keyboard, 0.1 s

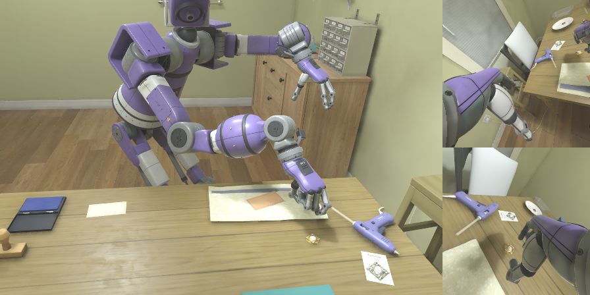R 242 542 689, 4 100 -6, 57 -7 -82, 31, tips 16 15 108, 16 79 110, 6 44 75, -10 40 66. L 309 378 1047, 0 100 0, -79 0 61, 96, tips 15 12 123, 21 -106 124, 4 -106 125, -13 -107 122. Camera 612, 2 47 88, 100 -3 0

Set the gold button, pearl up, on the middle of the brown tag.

R> d6 f9 s8 i1 x5 thumb 0 -9 4 index 0 4 -4 middle 0 0 2 ring 0 1 2
